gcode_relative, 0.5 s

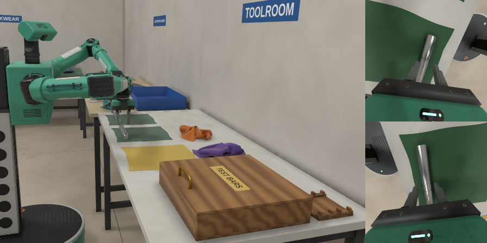R 490 -196 916, 1 0 -100, 100 0 1, 42. L 497 108 913, 0 0 -100, -100 -5 0, 38. Base. Camera 200 -1978 1378, 32 92 -24, 95 -32 4

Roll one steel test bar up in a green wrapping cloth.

T1 G91 G1 X-3.5 Y-8.7 Z-1.0 A0.1 B0.1 C9.6 S39.2
T2 G91 G1 X-19.4 Y-85.8 Z-6.1 A-0.2 B-0.2 C17.6 S38.1
